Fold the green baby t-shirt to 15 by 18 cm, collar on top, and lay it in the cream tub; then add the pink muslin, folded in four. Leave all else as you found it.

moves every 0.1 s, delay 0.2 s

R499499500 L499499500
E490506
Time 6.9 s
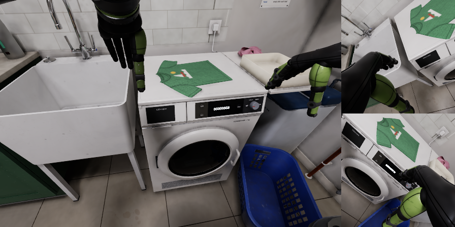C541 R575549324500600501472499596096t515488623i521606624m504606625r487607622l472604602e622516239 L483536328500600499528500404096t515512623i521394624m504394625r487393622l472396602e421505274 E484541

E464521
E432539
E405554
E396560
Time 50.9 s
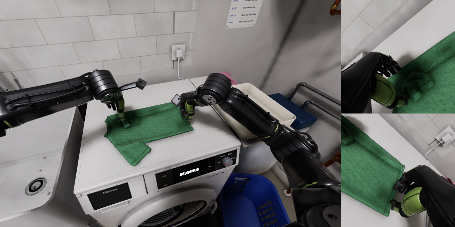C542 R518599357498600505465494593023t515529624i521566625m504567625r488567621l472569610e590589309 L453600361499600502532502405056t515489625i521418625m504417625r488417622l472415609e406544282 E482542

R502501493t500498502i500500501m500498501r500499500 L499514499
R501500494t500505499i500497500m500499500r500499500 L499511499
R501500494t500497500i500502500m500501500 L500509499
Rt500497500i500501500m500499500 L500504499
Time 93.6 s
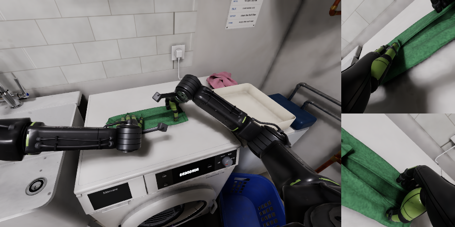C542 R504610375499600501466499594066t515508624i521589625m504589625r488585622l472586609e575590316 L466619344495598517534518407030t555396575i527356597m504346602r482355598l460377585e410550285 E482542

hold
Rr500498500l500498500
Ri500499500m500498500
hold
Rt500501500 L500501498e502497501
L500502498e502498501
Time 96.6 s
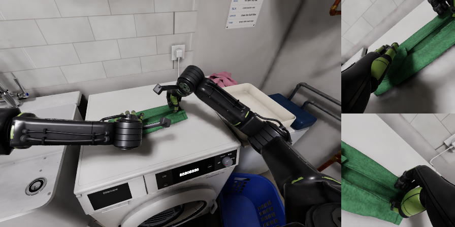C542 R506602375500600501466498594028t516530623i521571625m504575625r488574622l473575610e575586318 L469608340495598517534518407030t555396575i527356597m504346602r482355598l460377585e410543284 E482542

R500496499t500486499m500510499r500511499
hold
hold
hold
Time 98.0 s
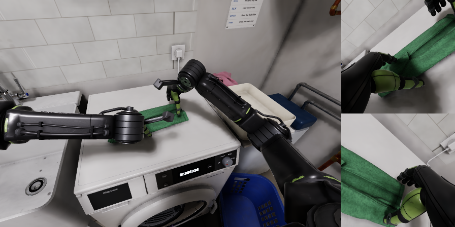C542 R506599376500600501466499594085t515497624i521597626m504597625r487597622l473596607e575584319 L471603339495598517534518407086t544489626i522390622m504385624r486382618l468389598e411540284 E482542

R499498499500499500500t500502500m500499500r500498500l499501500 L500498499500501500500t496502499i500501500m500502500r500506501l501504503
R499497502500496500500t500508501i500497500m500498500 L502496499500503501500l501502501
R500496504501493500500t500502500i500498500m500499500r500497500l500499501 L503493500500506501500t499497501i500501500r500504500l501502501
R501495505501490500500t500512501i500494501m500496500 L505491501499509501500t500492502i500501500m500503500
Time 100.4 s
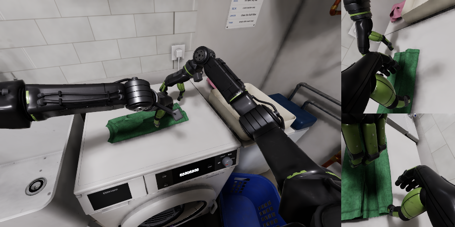C542 R505598387495600507401494510046t515518624i521579625m504580625r488579622l473581609e566575324 L496597352492598516449510415060t515491624i521414626m504416625r488416622l474417611e420536287 E482542

R499504500501487500500t500504500i500495500m500495500r500495500l500495500 L517504511501510501500t500496500i500505500m500505500r500504500l499504498
R499503500501489499500t500501500i500498500m500499500 L517504510500510501500t500495500i500505500l500501499
R498502499501492499500t501510499i500494499m500498500r500496500l500496500 L515504510500510502500i500505500m500505500r500505500l500503500
R499501498501494500500t500503500i500497500m500496500 L514504509501509502500t500496500i500505500m500504500r500504500l500503500e514520505
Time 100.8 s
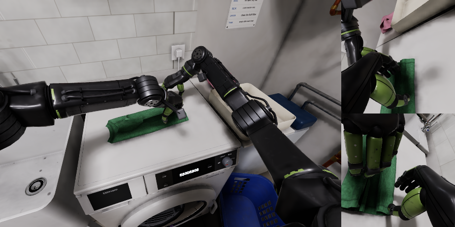C542 R504601388493600507401494488039t515520624i521573626m504575625r488574622l472576609e560572326 L504599357492598518435509424054t515488624i521418626m504419625r488420622l473419610e427540290 E482542

R500500499t501513497i500492498m500496499 L513503508501507501500t499496500i500505500m500505500r500505500l500505500e513526505
R499499499500499500500t499498500i500500501m500499500 L511504508500506501500t499496500i500505500e513523503
Rt500505499i500497500m500499500 L510503507500506501500t500496500i500506500m500505500r500505500l500505500e515518503
Rt499494502i500503501 L508503505501505501500t500496500r500503500l500503500
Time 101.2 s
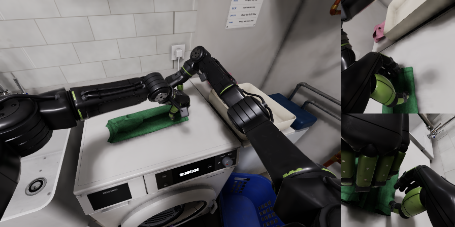C542 R504602388493599508403494478027t516527623i521568625m504571625r488570622l472572609e557570326 L510601362492598519425507434042t515482624i521425626m504426625r488425622l473423609e434547293 E482542

L506502503501503500500t500499500i500501500m500501500
Lt500495499i500503499m500502499
Lt500499500i500501500m500501500
Lt500495499i500503499m500502499
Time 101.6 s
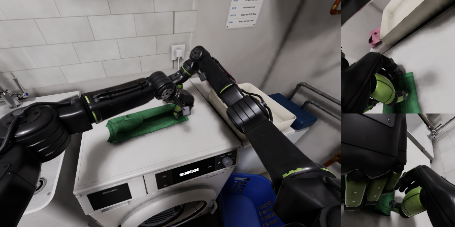C542 R504602388493599507403494478028t515526624i521568625m504570625r488570622l472572609e556570326 L514603365492598520421506440033t515478624i521430626m504430625r488430622l473428609e439552294 E482542

Lt500500501i500499500m499500500
hold
Lm500499501
R500500498 L499500499
R500503498 L499503499
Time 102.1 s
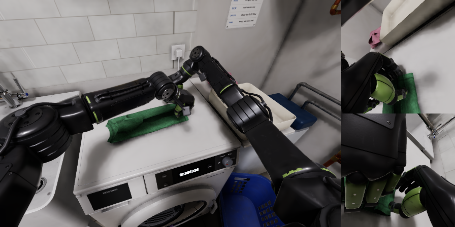C542 R504602389493599507403495478030t515524625i521569626m504570625r488570622l472572609e557570326 L514603365493598520421506440029t515475625i521431625m504431625r488430622l473428609e439553294 E482542

R500506498 L499506498
R500508499 L499508498
R500508499 L498508499
R500509499 L498509499
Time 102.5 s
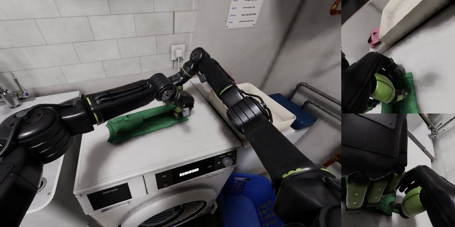C542 R504604388493599507403495478030t515524625i521569626m504570625r488570622l472572609e557571326 L514605365493598520421506440030t515476625i521431625m504431626r488430622l473428609e439554294 E482542

R500509499 L498509498
R500509498 L499508498
R500507498 L499506498
R501505499 L499505499
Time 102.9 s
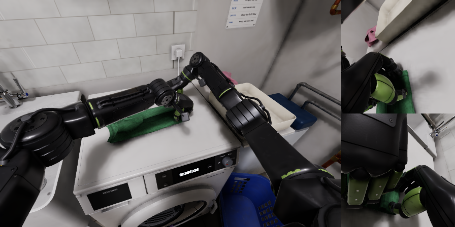C542 R504608389493599507403495478030t515524625i521569626m504570625r488570622l472572609e556572326 L514609365493598520421506440030t515476625i521431625m504431626r488430622l473428609e439556294 E482542

L499503499
R500503498
Rt501499500 Lt501500500
hold
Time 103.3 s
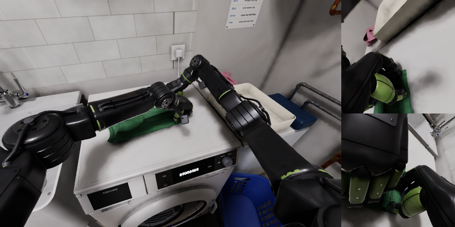C542 R505610389493599508403495478029t514525624i521569626m504570625r488570622l472572609e556573326 L514611365493598520421507440030t514476625i521431625m504431626r488430622l473428609e439558294 E482542

Rt501501500i501499500m500499501r500498500l500498500 Lt501499500i500501501m500502500r500502500l500502500
Rt501504499i500497499r500494500l500494500 L498502499t501495499i500501500r500506500l500506500
R498503498t501509498i500495498m500499499 Lt501490498i500503499m500503499l500506500
Rt502514496i500492498m500497498 L497502498t502485496i500506498m500504498r500505500l500505500
R498502498t502511498i500494499 Lt502487497i500506499r500502500
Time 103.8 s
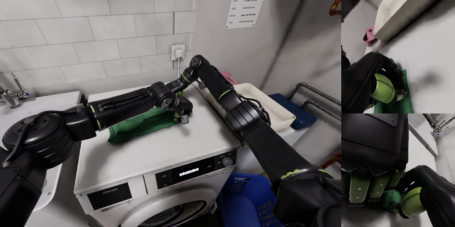C542 R505610389493599508403495478026t514527624i521567625m504569626r488566622l472568609e556573326 L514611365493598520421507440026t514473624i521432625m504432626r488434622l472432609e439558294 E482542

R498501498 L497500498
R498500497t501503500i500497500r500499500l500499500 L497500497i500503500m500502500r500501500l500501500
R498500497t500503499i500497499m500498500r500498500l500498500 Lt500497499i500503499r500502500l500502500
R498501498t500504499i500496499r500497500l500497500 L498500498i500503499m500502500
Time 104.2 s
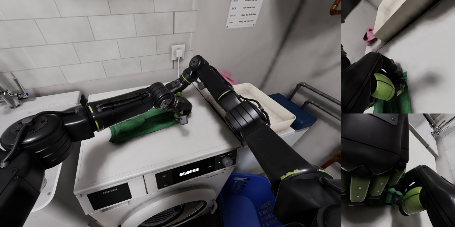C542 R504611389493599507403495478011t516539621i521562624m504566624r488564622l472566609e556574326 L513612365493598520421507440008t516459621i521437624m504436624r488437622l472435609e438558294 E482542

R498501498m500498500 L497500498t500497499m500502500r500502500l500502500
R498500497 L497500498t500498500i500502500
R498500497m500498501r500499500l500499500 L497500498t500498500m500502500
R498500498t501503500i499497500r500499500 Li500502500r500501500l500501500
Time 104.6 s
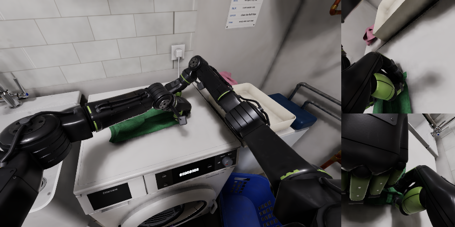C542 R503611388493599507403494478007t515540621i521560624m504564624r488561622l472563609e556574325 L512612365493598520421507440003t516457620i521440623m504438624r488439622l472437609e437558294 E482542

R498500498t501504499m500498500l500499500 L498500498t500497499i500502500m500502500r500502500
R498500497t501505499i500496499m500498499r500498500l500498500 L497500497i500503500m500502500l500502500
R497501497m500498499r500498500l500498500 Lt500497499m500502500r500502500
Ri500496499 L498500498t500497499
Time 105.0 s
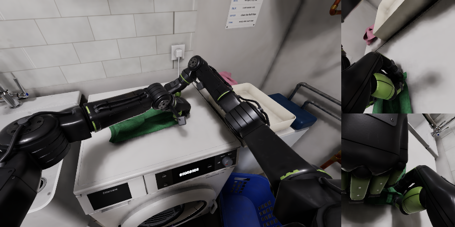C542 R502611388493599507403494478006t515540621i520559624m504563624r488560622l472562609e556574325 L512612364493598520421507440002t516457621i521441624m504439624r488441622l472439609e436558294 E482542

Rr500499500l500499500 Lt500496499i500503499m500502499l500501500
R499501498t502505498i500496499 L498500499r500501500
Ri500495499m500498500r500499500 Lm500502499
Lm500502500
hold
Rt501506499r500499500l501499500 Lr500501500l501501500
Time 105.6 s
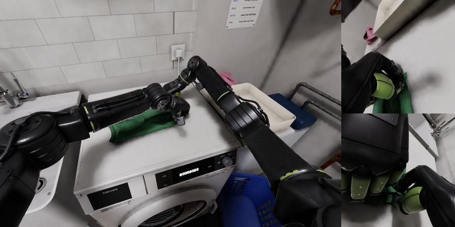C542 R502611388493599508403494478004t515540622i521558624m504561624r488557622l472560609e556575325 L511612364493598520421507440001t516456621i521441624m504440624r488443622l472441609e435558293 E482542

Lt500496499i500504499m500502499
Rt501507498l500499500
Ri499495499m500498500r500499500l500499500
Rt502507498l500499500 Lt500495498m500503499r500501500l500501500
Ri500494498l500499500
Rt502508497m500498499r500499500l500499500
Ri500494498m500497499l500499500
Rr500499500
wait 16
R499500498
R499496498 L499496498
R498491498 L498490498
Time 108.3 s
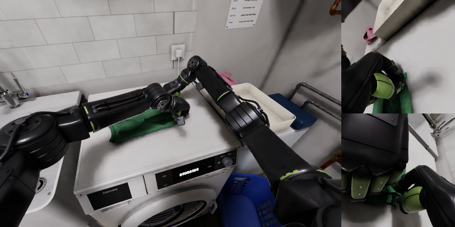C542 R502610388493599508403494478003t515541622i521558625m504559625r488555622l472557609e556574325 L511612364493598520421507440000t516456621i521441624m504441624r488444622l473442609e435558294 E482542

R497486497501500499500 L497485498
R495482496 L496482497500501501500
R494480496501500499500 L495480496
R493479496501500498500 L494480496
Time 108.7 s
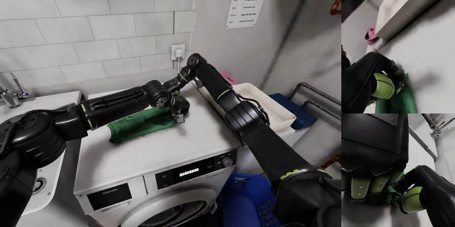C542 R501607387493599508403495478003t515541622i521558625m504559624r488555622l472557609e556573325 L510609364493598520421506440000t516456621i521442624m504441624r488444622l473442609e434556293 E482542

R493480496 L493481496
R492481496501499499500e498488501 L492482495
R491482495502500498500 L491482495
R489482494502500498500 L490483494500500499500
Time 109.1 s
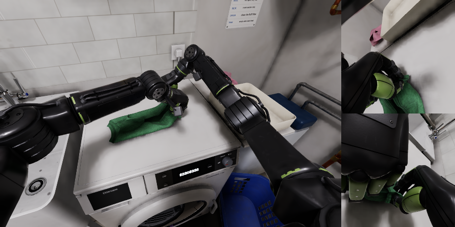C542 R499599386495599509402497478003t515541622i521558625m504559624r488555622l472557609e555570326 L508601363492598520420506440000t516456621i521442624m504442624r488444622l473442609e432552293 E482542

R486482492501500498500 L487483493501500499500
R484482491501500497500 L484483493501500498500
R482482491502500497500 L482483492501500498500
R480483491502500497500 L481484491502500498500
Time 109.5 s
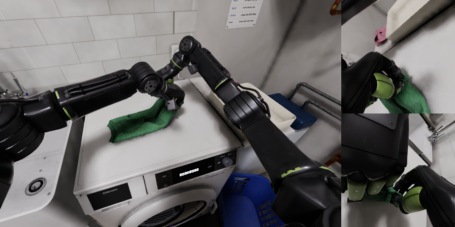C542 R494592384498599511403500478003t515541622i521558625m504559624r488555622l472557609e553566327 L503593361493598521420507440000t516456621i521442624m504442624r488444622l473442609e426548291 E482542

R480485490502500497500 L481485490502500497500
R480488489502500497500 L481488490502500497500
R480490490502500497500 L481492491502500497500
R480493490502500497500 L481494491502500497500
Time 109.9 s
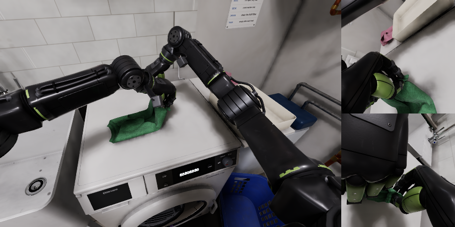C542 R486585381503599514403506478003t515541622i521558625m504559624r488555622l472557609e548562328 L496587357497597523420511440000t516456621i521442624m504442624r488444622l473442609e417547288 E482542

R481497491502500497500 L482497491502500497500
R482499490502499497500 L483500491502500497500
R482501490502500496500 L482502491502500497500e480504487
R481502490503500496500 L482502491503500497500
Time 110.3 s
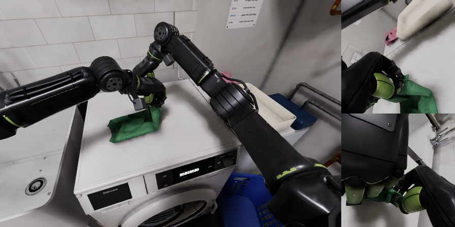C542 R478582378507598516403511478003t515541622i521558625m504559624r488555622l472557609e542560327 L488584354501596526421517441000t516456621i521442624m504442624r488444622l473442609e407548283 E482542

R481503490503500497500 L482503491503500496500
R481505490502499497500 L482505491503500496500
R482505491502499497500 L482505491503500496500
R483505492503500497500 L483505492503500497500
